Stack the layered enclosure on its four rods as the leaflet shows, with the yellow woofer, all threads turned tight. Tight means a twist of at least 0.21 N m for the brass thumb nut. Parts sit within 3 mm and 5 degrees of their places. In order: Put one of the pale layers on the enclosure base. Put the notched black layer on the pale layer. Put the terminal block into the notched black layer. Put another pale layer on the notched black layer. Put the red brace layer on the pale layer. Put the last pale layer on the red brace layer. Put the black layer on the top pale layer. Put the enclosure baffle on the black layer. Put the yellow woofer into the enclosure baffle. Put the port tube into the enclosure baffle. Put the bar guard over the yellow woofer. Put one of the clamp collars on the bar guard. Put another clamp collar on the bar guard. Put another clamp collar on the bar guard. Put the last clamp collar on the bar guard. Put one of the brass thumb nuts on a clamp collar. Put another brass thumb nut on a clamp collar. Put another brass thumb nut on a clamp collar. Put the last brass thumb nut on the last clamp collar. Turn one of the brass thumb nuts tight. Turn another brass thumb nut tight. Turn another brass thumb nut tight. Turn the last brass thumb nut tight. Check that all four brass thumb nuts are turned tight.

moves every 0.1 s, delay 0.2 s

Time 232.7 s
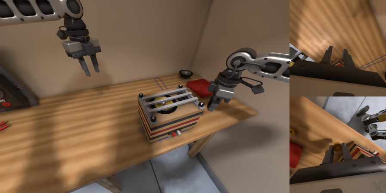C539 R569577327500600501465500406026e614522271 L438551350500600500556500583034e402503288 E500540

R468451488500457500500
R469461487500456499500
R469472487499456500500e485485513
R468485488499456500500e485489513
R468494488500455500500e485494514
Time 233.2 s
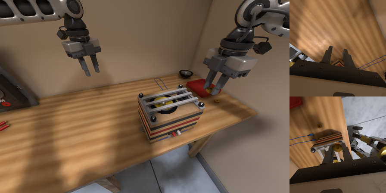C539 R552551320500600501545500411026e607513278 L438551350500600500556500583034e402503288 E500540

R468499487500455500500e485498515
R468500487500455501500e484498515
R468500488500455500500
R469500488500456500500
R469500487500456500500
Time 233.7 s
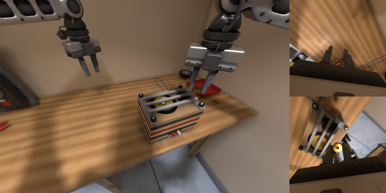C539 R535549313500600500597500476026e598511286 L438551350500600500556500583034e402503288 E500540

R468500487500455500500
R468500487500455500500e476499515
R468501488499456500500e475499514
R469500488500457500500e474501514
R471501488500459501500e475503513
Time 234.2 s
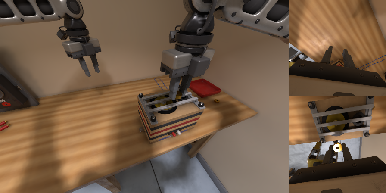C539 R517549306500600500582499557026e584511295 L438551350500600500556500583034e402503288 E500540

R477504490500466501500
R483507494500475500500
R490509497500485500500
R496510498500494500500
R499509499500498500500
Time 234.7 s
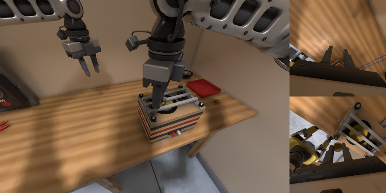C539 R504551301500600500533500594026e574514300 L438552350500600500556500583034e402503288 E500540

R500506500
hold
hold
hold
R500504500
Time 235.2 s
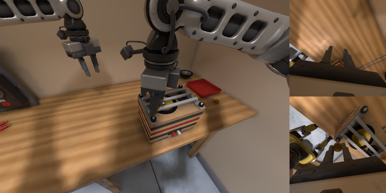C539 R504554301500600500530500595026e574515301 L438552350500600500556500583034e402503288 E500540

R499510500
R499516500
R500520500
R500518500
R500514500
R500509500
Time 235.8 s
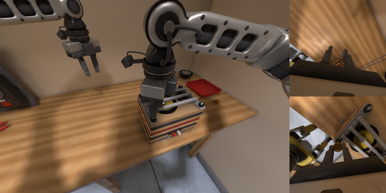C539 R503562301500600500530500595026e574520302 L438552350500600500556500583034e402503288 E500540

R500505500
R499503500
hold
hold
R499503500500522500500e502496499
R499503500500545500500
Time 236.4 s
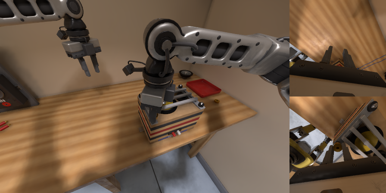C539 R503565301500600500530500595026e574521302 L438552350500600500556500583034e402503288 E500540

R499503500500553501500
R499503500500554501500e502491497
R500503501500554500500
R500502501500555500500
R500502501500555500500
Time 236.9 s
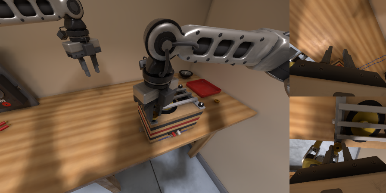C539 R503565301500600500590500543026e575516301 L438552350500600500556500583034e402503288 E500540

R500502501500554500500e502488496
R500502501500554500500
R500502501500555500500
R500502501500555500500
R500502501500554500500
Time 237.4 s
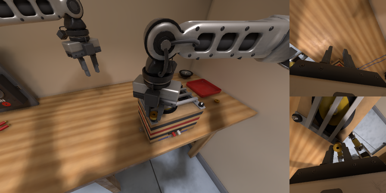C539 R503565301500600500584500446026e575510299 L438551350500600500556500583034e402503288 E500540

R501502500500554500500e500488495
R501502500500555500500
R501502500500555500500
R501502500500554500500e499487495
R501502500500554500500
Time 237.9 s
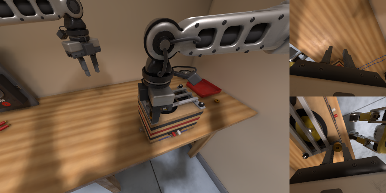C539 R503565301500600500498500400026e575504297 L438551350500600500556500583034e402503288 E500540

R501502500500554500500
R501502500500554500500e498486493
R501502500500555500500
R501502500500555500500
R500502499500554500500
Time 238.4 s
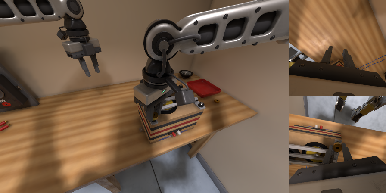C539 R503565301500600500415500448026e574497293 L438552350500600500556500583034e402503288 E500540

R500502499500554500500e495484491
R500502499500555500500
R500502499500555500500
R500502500500554500500
R500502500500554500500e491482488
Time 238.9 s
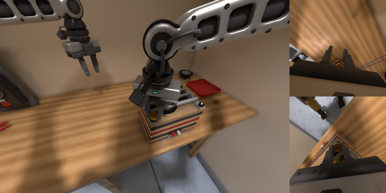C539 R503565301500600500411500546026e571489289 L438551350500600500556500583034e402503288 E500540

R500502500500551500500
R500502500500532500500
hold
R499502500500502500500
hold
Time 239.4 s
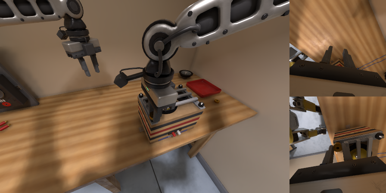C539 R504565301500600500469500595026e568483284 L438551350500600500556500583034e402503288 E500540

R499502500500500500511
hold
hold
R500500500
hold
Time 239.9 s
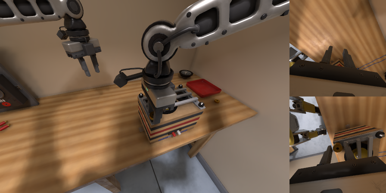C539 R503566301500600500469500595037e568483284 L438551350500600500556500583034e402503288 E500540

hold
R501493500
R502485502500498500500
R507478507500492501500
R514476512500484500506
R524483520500473500500
R531493527500464500500
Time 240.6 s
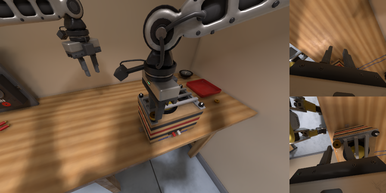C539 R506558303500600500461500592038e573483282 L438552350500600500556500583034e402503288 E500540

R536501532500458500500
R538505534500455500500
R539505534500455499500e524523502
R539505533501455499500e520520500
R539505533501454500500e518520500
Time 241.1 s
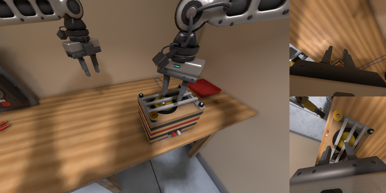C539 R524556319499600499410500543043e588496285 L438552350500600500556500583034e402503288 E500540

R539505534500454500500e515519501
R539505534501454500500e511518502
R538505534501454500500e508516502
R538505534501454499500
R537507532501456499500
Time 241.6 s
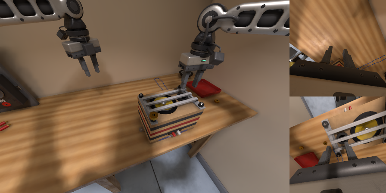C539 R546559337499600500408499460043e596506285 L438551350500600500556500583034e402503288 E500540

R532516527501462500500
R525526522500470500500
R516539514500481500500
R507548508501490500500
R503549503501496500500
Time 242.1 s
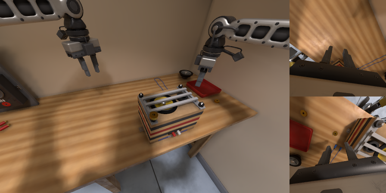C539 R562568352500600499455499411043e596515289 L438551350500600500556500583034e402503288 E500540

R500544500e500514504
R499531500
R499517500
R500507500
hold
